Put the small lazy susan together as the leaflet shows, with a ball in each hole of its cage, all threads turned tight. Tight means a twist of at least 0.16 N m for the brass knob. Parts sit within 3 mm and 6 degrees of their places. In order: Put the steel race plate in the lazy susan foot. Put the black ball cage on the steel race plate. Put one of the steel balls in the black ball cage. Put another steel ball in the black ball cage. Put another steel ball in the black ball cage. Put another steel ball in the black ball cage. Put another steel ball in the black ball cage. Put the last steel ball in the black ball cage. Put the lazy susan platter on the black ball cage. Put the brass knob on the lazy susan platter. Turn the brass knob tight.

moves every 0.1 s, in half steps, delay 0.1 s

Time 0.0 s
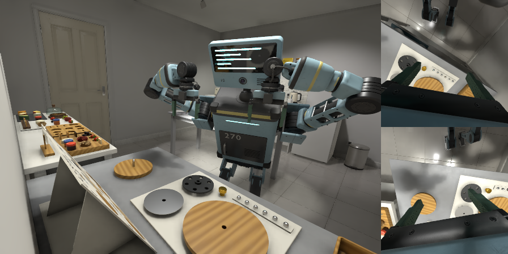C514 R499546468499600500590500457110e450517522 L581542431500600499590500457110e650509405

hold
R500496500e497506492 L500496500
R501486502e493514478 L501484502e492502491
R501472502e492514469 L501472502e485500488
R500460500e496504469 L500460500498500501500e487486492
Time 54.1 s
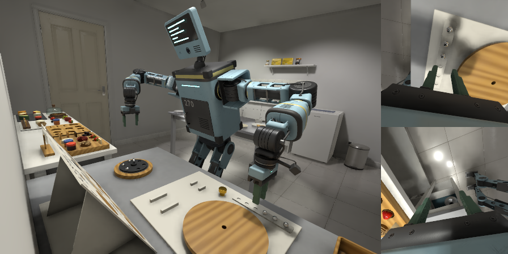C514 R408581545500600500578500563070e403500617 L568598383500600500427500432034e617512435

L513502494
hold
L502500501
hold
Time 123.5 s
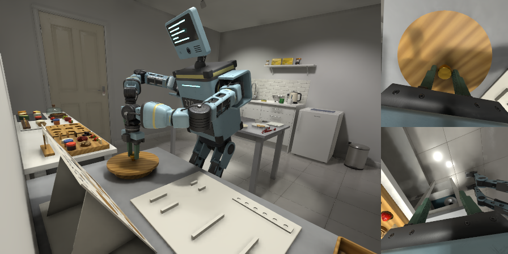C514 R408581546500600500578500562070e405501619 L439595453500600500592500461039e515542437

L500500500500382500500
L500500500500382500500
L499502502500392500500
L500500500500432500500
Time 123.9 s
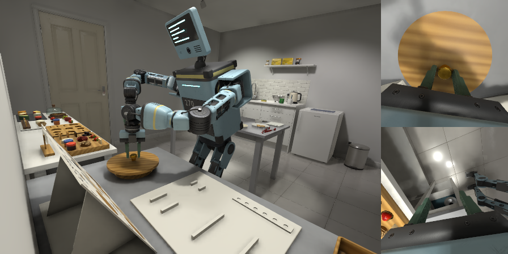C514 R408581546500600500578500562070e405501619 L439595453500600500589500545039e515545439

hold
hold
hold
L500500500500500500487
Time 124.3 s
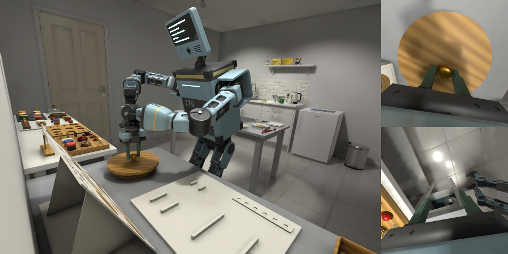C514 R408581546500600500578500562070e405500619 L439595453500600500579500562039e515546439

Le500492496
hold
hold
L498500499500526500500
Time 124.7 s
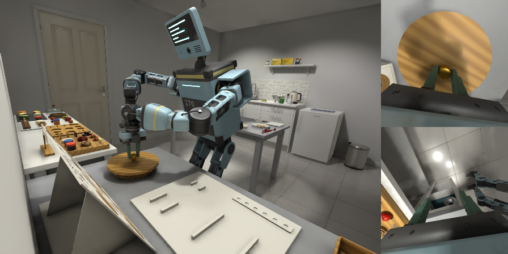C514 R408581546500600500578500562070e405501619 L439595453500600500579500562031e515545438

L498500499500572500493
L498500499499604502504
L498500499500616500500
L498500499500618500500e499480490
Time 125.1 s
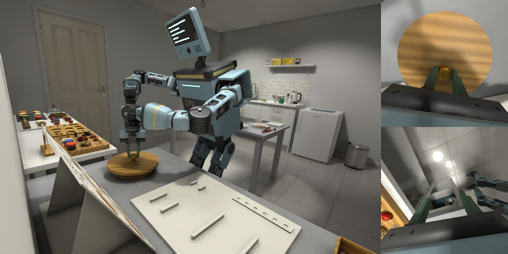C514 R408581546500600500578500562070e405500619 L439595453500600500600500499031e515543438

L498500499500616500500
L498500499500616500500
L498500499500616500500
L498500499500616500500e499480495
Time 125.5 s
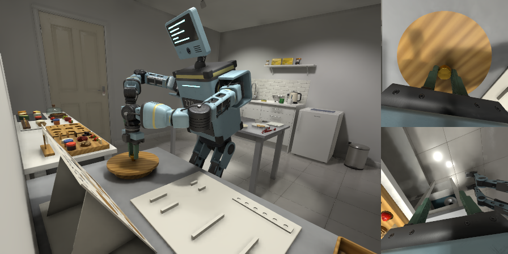C514 R408580546500600500578500562070e404501619 L439595453500600500564500423031e515540436

L498500499502616501500
L500500500502616501500
L500500500499616502500
L500500500500616500500e499484497
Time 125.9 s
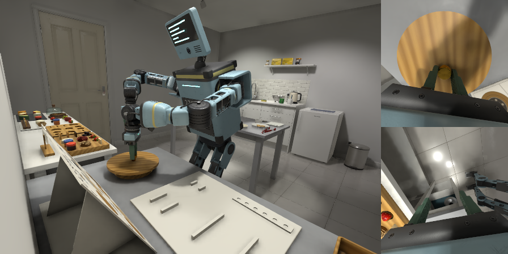C514 R408581546500600500578500562070e404501619 L439595453500600500482500402031e515537435

L500500500500616500500
L500500500500616500500
L500500500500616500500
L500500500500616500500e498486496
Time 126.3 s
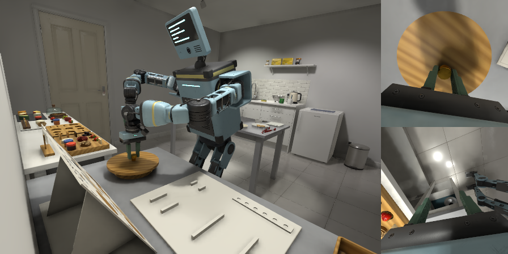C514 R408581546500600500578500562070e405500619 L439595453500600500413500450031e514534435

L500500500500616500500
L500500500500618500500
L500500500500618500500
L500500500500616500500e497488498
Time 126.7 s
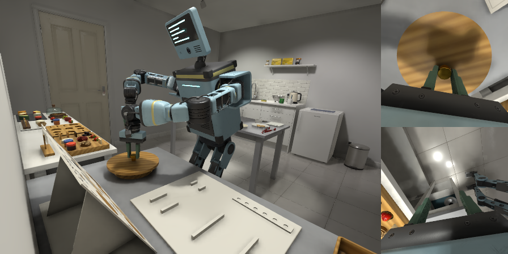C514 R408581546500600500578500562070e405501619 L439595453500600500406500534031e514532434

L500500500500616500500
L500502500500616500500
L500502500500616500500
L500502500500590500500e498490499
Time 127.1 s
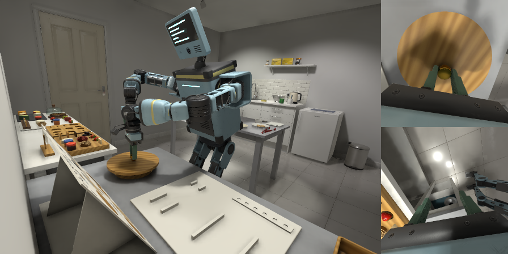C514 R408581546500600500578500562070e404501619 L439595453500600500466500594031e514530434

L500500500500544500500
L500500500500512500510
L500500500500500500508
hold
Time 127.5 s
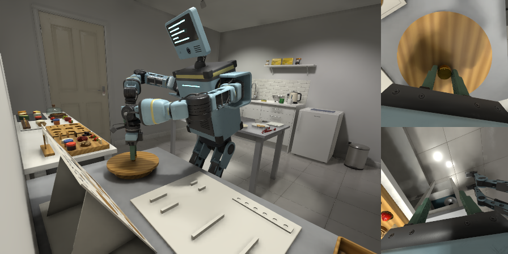C514 R408581546500600500578500562070e404501619 L439595453500600500485500599039e513529434

L500500500500500500500
L500500500500474500500
L500500500500428500500
L500500500500396500500
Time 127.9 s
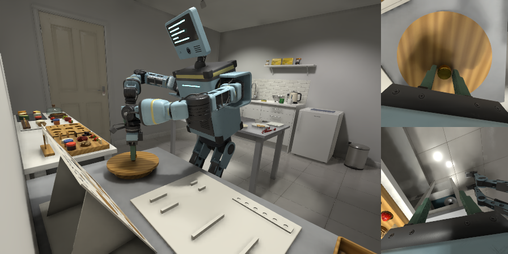C514 R408581546500600500578500562070e404501619 L439595453500600500461500592039e513530434

L500502500500386500500e502506501
L500500500500384500500
L500498500500382500500
L500500500500382500500
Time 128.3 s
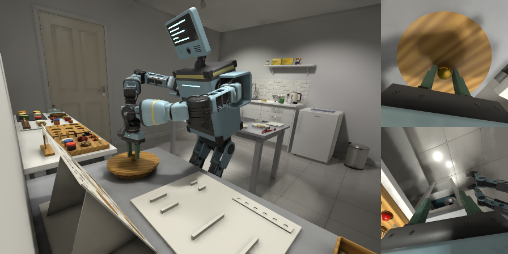C514 R408581546500600500578500562070e405501619 L439595453500600500404500530039e514532434

L500500500500384500500e501506503
L500502500500384500500
L498500499500384500500
L500502500501384498500e499510502
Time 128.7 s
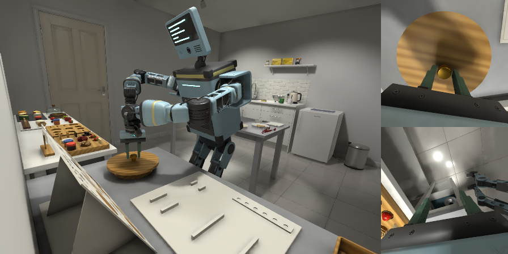C514 R408581546500600500578500562070e405500619 L439596453499600500416499446039e514534435

L500500500500384500500
L500498500500384500500
L500500500500384500500
L500500500500384500500e501508503
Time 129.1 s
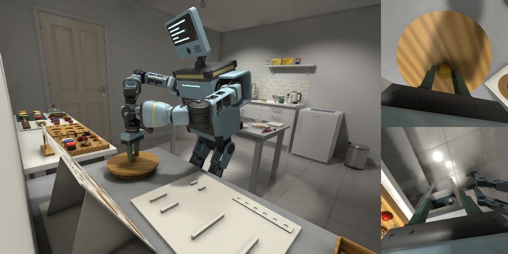C514 R408580546500600500578500562070e405501619 L439595453500600500487500401039e515537435

L500502500500384500500
L500498500500384500500
L502500501500384500500
L500500500500384500500e501510503
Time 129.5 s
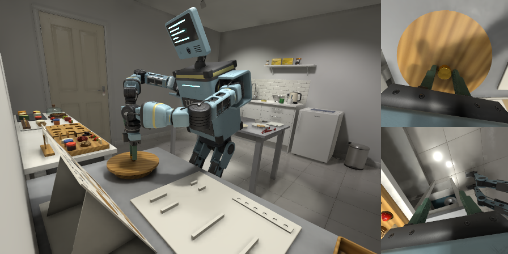C514 R408581546500600500578500562070e405501619 L439595453500600500568500426039e515540436

L500500500500384500500
L500500500500384500500
L499500502500384500500
L499500502500384500500e500514507
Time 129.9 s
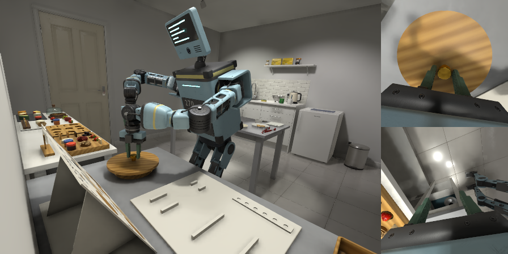C514 R408581546500600500578500562070e404501619 L439595453500600500600500505039e515543437

L500500500500384500500
L499500497500410500500
L500502500500456500500
hold
